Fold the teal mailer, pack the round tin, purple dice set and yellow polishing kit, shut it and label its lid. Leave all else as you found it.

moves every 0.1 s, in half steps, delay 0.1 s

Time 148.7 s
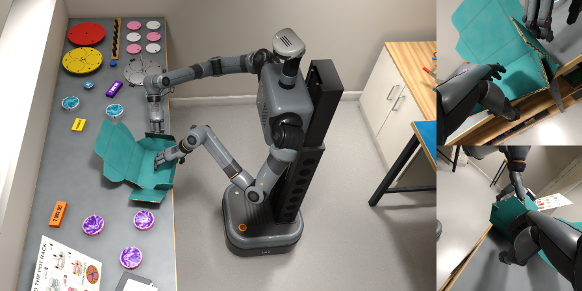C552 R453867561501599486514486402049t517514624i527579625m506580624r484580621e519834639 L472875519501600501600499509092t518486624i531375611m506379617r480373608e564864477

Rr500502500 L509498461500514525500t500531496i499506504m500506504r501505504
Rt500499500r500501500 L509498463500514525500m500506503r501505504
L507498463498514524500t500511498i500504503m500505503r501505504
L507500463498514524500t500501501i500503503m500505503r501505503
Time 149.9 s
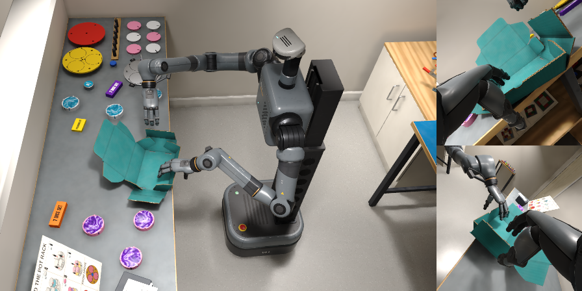C552 R449838555501599488508488401057t517510624i527583625m506584625r484583621e511824635 L474874504469595503595531491096t517509623i529394623m506398625r482391620e589861462

R529514414509548498500 Lt500504499i500503501m500505500r500505500
R539538398509556498500 Li500504501m500505500r501506500
R539542396509558498500 Li499506501m500505500r501506500
R535548407506554499500 Li500505500m500505500r501506500
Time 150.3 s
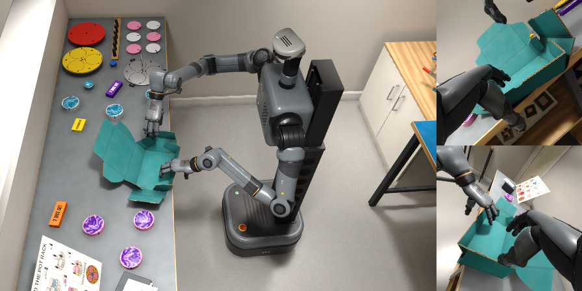C552 R456842534499600495467495406057t517510624i527583625m506584625r484583621e509826629 L474874504469595503595531491093t517512622i528400625m506406625r483400621e589861462

R528554425506548499500 Li500504500m500505500r501506500
R518568461504536499500 Lt500501500i500503500m500505500r501506500
R503580495502522500500 Li500504500m500505500r501506500
R497586514502514500500 Lm500505500r501506500
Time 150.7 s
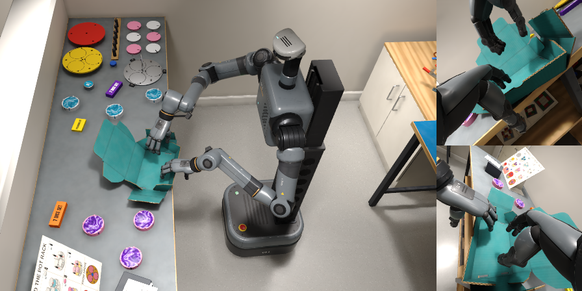C552 R460854524499600499444499417057t517510624i527583625m506584625r484583621e510831623 L474874504469595503595531491089t517513622i528405625m506411625r483407621e589861462

R494586517502512500500 Li500503500m500505500r501506500
R494586517502512500500 Li500503500m500505500r501506500
R496582516502510499500 Li500503500m500505500r501505500
R497556512500508500500 Li500503500m500505500r500505500
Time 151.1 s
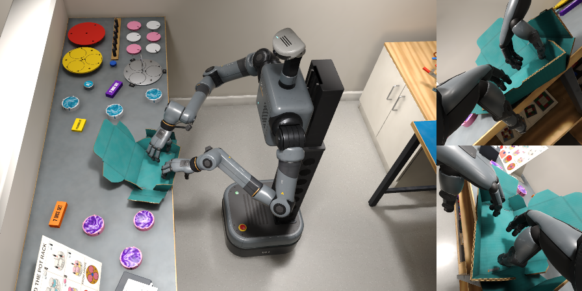C552 R458872528499600501436500423057t517510624i527583625m506584625r484583621e516839624 L474874504469595503595531491084t517514622i528409625m506417625r484414621e589861462

Li500503500m500505500r500505500
R500502502500500500500 Li500503500m500505500r500505500
Li500503500m500505500r500505500
Li500503500m500505500r500505500
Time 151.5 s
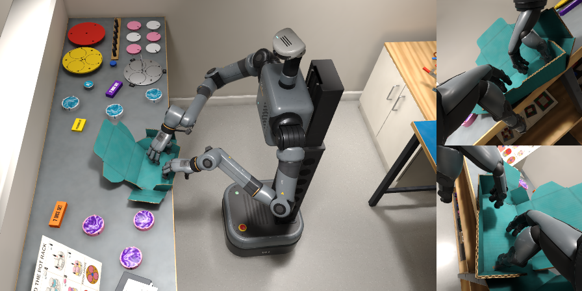C552 R458877529499600501435500424057t517510624i527583625m506584625r484583621e518841625 L474874504469595503595531491079t517514622i527413625m506424625r484421621e589861462

Li500504500m500505500r500505500
Lm500505500r500505500
R502498500 Li500504500m500505500r500505500
R504496501 L502498500i500504500m500505500r500505500
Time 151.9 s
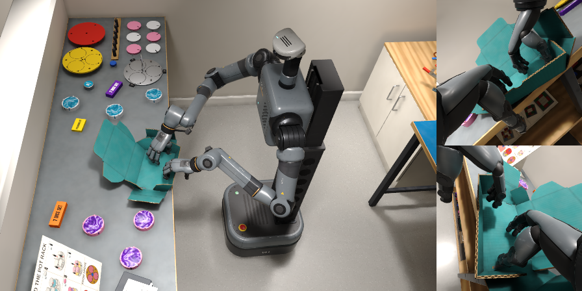C552 R458877529499600501435500424057t517510624i527583625m506584625r484583621e518841625 L474874504469595503595531491074t517514622i527417625m506430625r485427621e589861462

R506496501 L504496501i500504500m500505500r500504500
R504496501 Li500505500m500505500r500504500
L502498500i500505500m500505500r500504500
Li499506500m500505500r500504500
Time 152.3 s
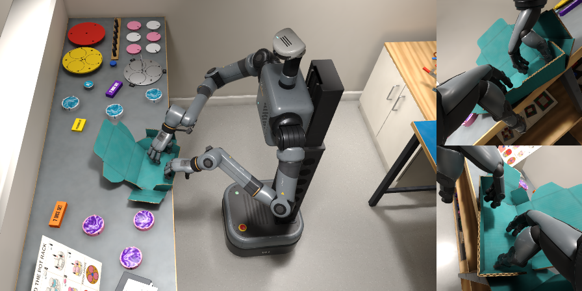C552 R459877529499600501435500424057t517510624i527583625m506584625r484583621e518841625 L475873504469595503595531491067t517514622i526423625m506437625r486433621e589861462

Li499506500m500505500r500504500
Li499506500m500505500r500504500
Li499506500m500505500r500504500
Li499507500m500506500r500504500
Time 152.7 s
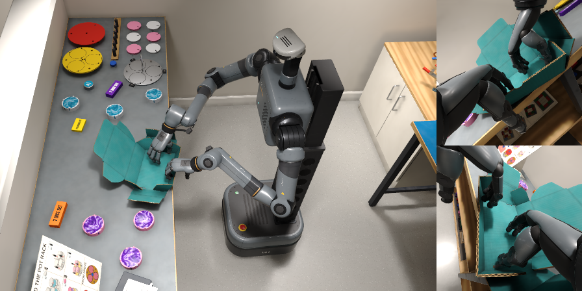C552 R459877529499600501435500424057t517510624i527583625m506584625r484583621e518841625 L475873504469595503595531491061t517514622i526430625m506442625r486437621e589861462

Li499507499m500506499r500504500
Li499507499m500501499r500505500
Li499506500r500505500
Lr500505500
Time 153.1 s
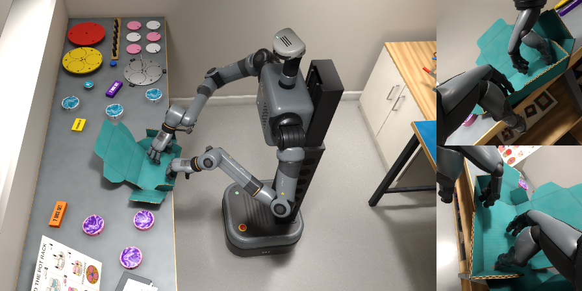C552 R459877529499600501435500424057t517510624i527583625m506584625r484583621e518841625 L475873504469595503595531491055t517514622i525439624m506447624r487443621e589861462

Li500505500r500505500
Li499506499
Li499506500
Li500505500
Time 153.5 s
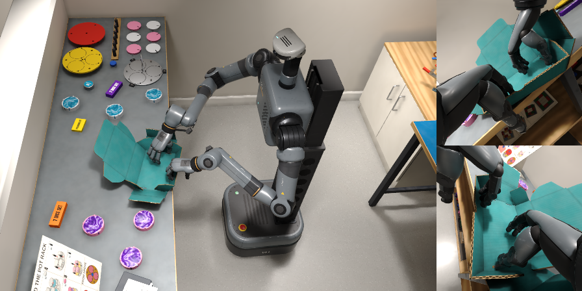C552 R459877529499600501435500424057t517510624i527583625m506584625r484583621e518841625 L475873504469595503595531491052t517514622i524445624m506446624r487448621e589861462

Lt500493502i500502499m500501500
Lt500483504i500506496m500505498
Lt500473505i499511494m500507497
Lt501470503i499515494m500510496r500504500
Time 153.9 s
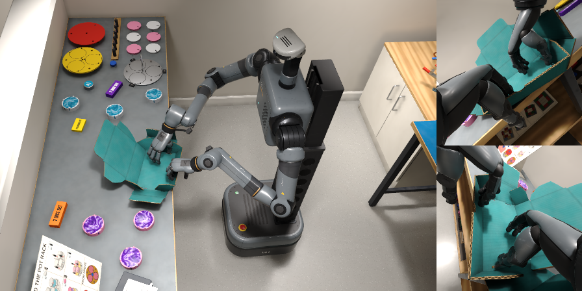C552 R459877529499600501435500424057t517510624i527583625m506584625r484583621e518841625 L475873504469595503595531491037t517503624i524451622m506449623r487448621e589861462

Lt501478501i499511496
Lt500487500m500505499
Li500504499m500503500
Lt501477490i499507497m500504500
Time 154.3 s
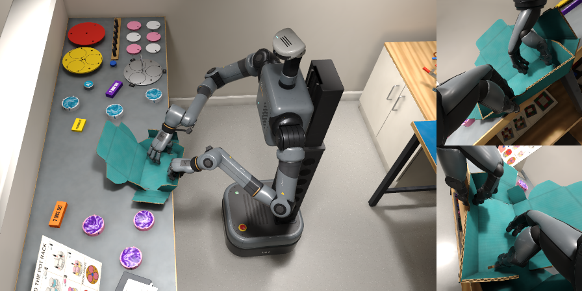C552 R459877529499600501435500424057t517510624i527583625m506584625r484583621e518841625 L475873504469595503595531491003t517479627i523461619m506457620r487452621e589861462

Lt502476490
L500502500500500500500i499509495
Lt502481493
R501500502 L501500502
R501500513500498500500 L503500515500498500500
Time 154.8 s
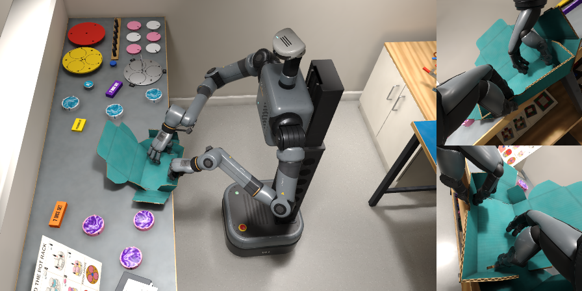C552 R459877529499600501435500424057t517510624i527583625m506584625r484583621e518841625 L475873504469595503595531491000t517475623i523462619m506460620r487452621e589861462

R500500527500496500500 L506500528500494500500
R499498537500492500500 L507500541500492500500
R500500543500492500500 L507500549500492500500
R499500545500492500500 L506502551500492500500
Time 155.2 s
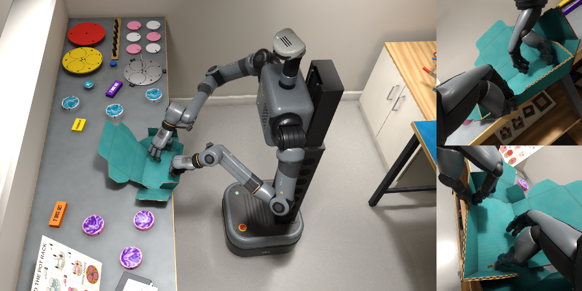C552 R459876534499600501437500422057t517510624i527583625m506584625r484583621e519841630 L476873509469595502595531494000t517475623i523462619m506460620r487452621e589864466

R499500547500490500500e509484541 L508502553500492500500
R501500548500490500500 L507502555500490500500t503481494i499509495m500501499
R499500547500490500500 L507502555500490500500e483510537
R499498545500490498500 L508500553498492500500
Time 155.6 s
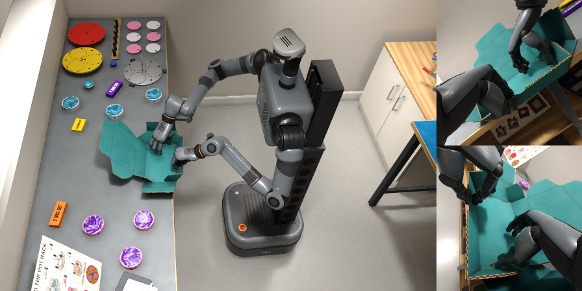C552 R459877544499600501443500418057t517510624i527583625m506584625r484583621e522838639 L477873521469595500595531501000t517475623i523462620m506460620r487452621e586867475

R498498541500492498500 L507500547500492500500
R500500535500494500500 L505502540500494500500
R499500529500494500500 L503502532500496500500
R500500516 L502502517
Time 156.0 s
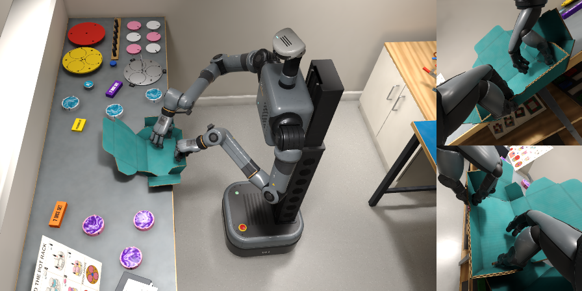C552 R459876553499600501448500415057t517510624i527583625m506584625r484583621e524836645 L479873531468595498595532507000t518476623i523462620m506461620r487452621e583869483

L501502506i499510494
L500502500500500498500
hold
hold
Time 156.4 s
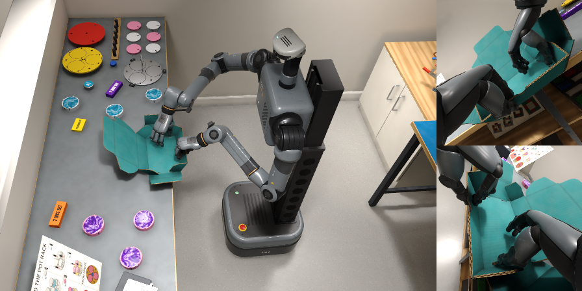C552 R459876555499600501450500414057t517510624i527583625m506584625r484583621e525835647 L479873533469595498595531508000t518476623i523462620m506461620r487452621e583869485

R508502494 L499502498498506500500
R513502487 L497502495498512500500t502481495i499511493
R518502486500498500500 L496500493500516500500
R516502485 L495500495500516500500
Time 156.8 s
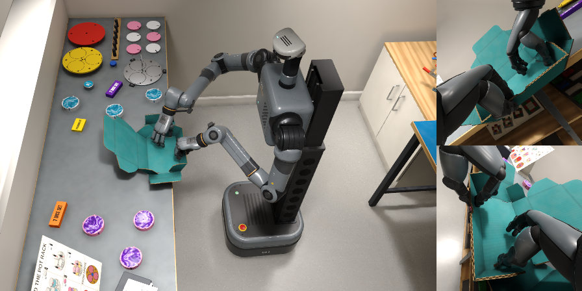C552 R460877554499600501449500414057t517510624i527583625m506584625r484583621e525835646 L479873533469595498595531504000t518476623i523463620m506461620r487452621e583869483

R511502490
R503504497
R500514502 L500502500
R500524502
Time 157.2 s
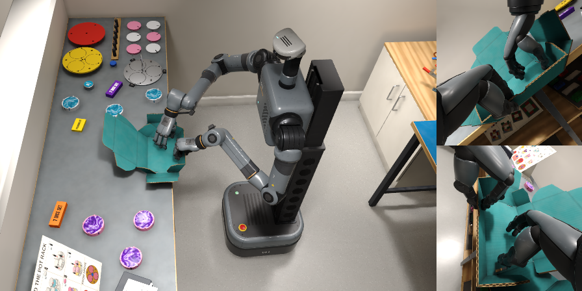C552 R463877552499600501450500413057t517510624i527583625m506584625r484583621e525836646 L478873532469595501595531498000t518476623i523463619m506461619r487452621e583868480

R500530500
R498528500
R500522502 Lt501481495i499512492m500499501
hold
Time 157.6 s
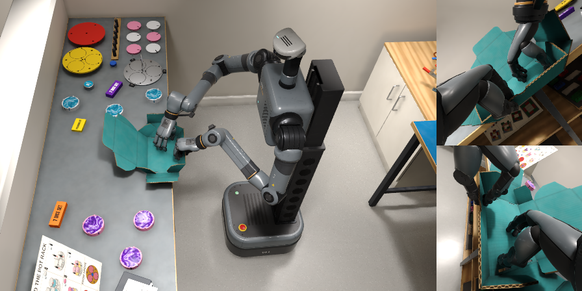C552 R462881552499600500450500413057t517509623i527583625m506583624r484583621e526838645 L478873532469595501595531498000t518476623i523463620m506461619r487452621e583868480

hold
R503522503 Lt501491498i499506496
R505522503 Lt501500500i500499500m500501499
R507522504m500502500 Lt500501500i500499501m500499500r500499500
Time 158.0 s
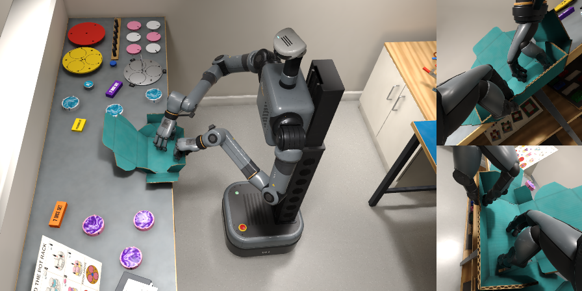C552 R462881552499600500450500413057t516510623i527583625m506583624r484583621e526838645 L478873532469595501595531498000t518477623i523462619m506461620r487452621e583868480

R509522504 L498500500t500501500i500499501m500498500r500498500
Rt501501500 Lt500501499i500498500m500497500r500497500
Rt502501501 L500496500t500502500i500496501m500497500r500496500
Rt502500501 L506488501t499506500i502484501m500486502r499487501
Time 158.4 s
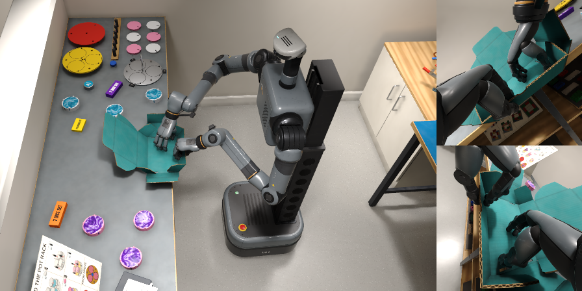C552 R463881552499600500450500413057t515511623i527584625m506584624r484583621e526838646 L479873532469595501595531498004t518480623i523461620m506458620r487449621e583868480

Rt503500501 L510480500t499511500i503465501m500475504r499484500
Rm500500501 L513474499t499513500i503467502m500473504r498481500
Rm500499501 L510470500t500514500i502477502m500475502r498483500
Rt503499501 L504468501t500514500i502481502m500479501r498481500
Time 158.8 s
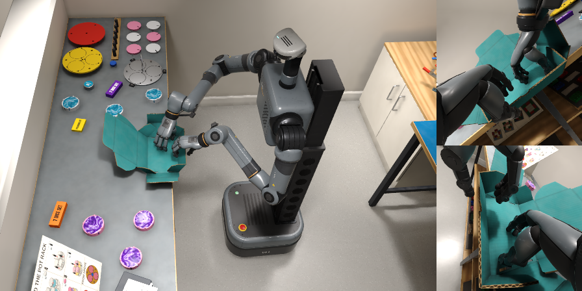C552 R463881552499600501450500413057t515511624i527584625m506584625r484583621e526838646 L481868532469595501595531498045t517491623i526428623m506432624r485431621e583868480

Ri500499500 L500466500t500512501i502481501m500479501r498478500
Rt504499500 L497466497t500513499i502480500m500480500r498479500
L495468497500500498500t500515495i501485500m500480499r498482500
Rt504498500m500499500 L487480493501496494500t500518493i502484497m500481498r498482498
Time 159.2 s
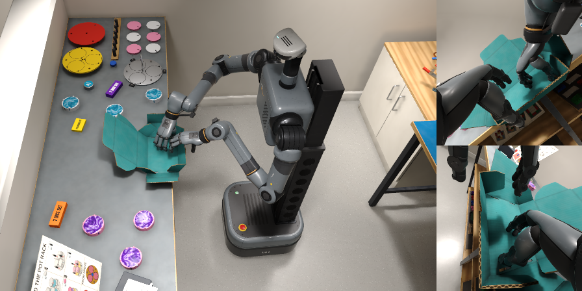C552 R463881552498600501450500413056t516511624i527583625m506584625r484583621e526838645 L482861532469595501595531498087t517508623i528404625m506405625r483404622e580868482

L481490485500494490500t500520490i502483493m500483495r499485496
Rt505498500 L478496480501492486500t500519488i502484491m500485492r499487493
L477500478502490484500t500514490i502482488m500483488r498482488e463494508
L474502479502490484500i501488491m500489491r499486490e456488494
